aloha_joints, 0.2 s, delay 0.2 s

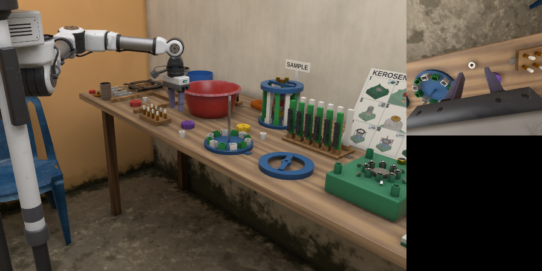R joints -48 99 95 95 81 85 141, 774 1 123, -1 -1 -100, 13 99 -1, 46. Torso joints 645. Base. Camera -231 -1063 558, 69 63 -35, 68 -74 0
[-0.835, 1.720, 1.654, 1.663, 1.414, 1.475, 2.464, 0.42, 0.645, 0.000, 0.000, 0.000]

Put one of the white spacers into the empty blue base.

[-0.827, 1.705, 1.669, 1.658, 1.430, 1.461, 2.461, 0.42, 0.645, 0.000, 0.000, 0.000]
